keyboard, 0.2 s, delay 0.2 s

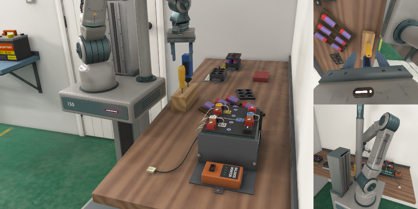R 88 341 1259, 3 99 11, -98 1 21, 60. Base. Camera 583, -2 40 92, 100 6 0

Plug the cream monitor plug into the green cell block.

> a11 f12 s39 i4 q7
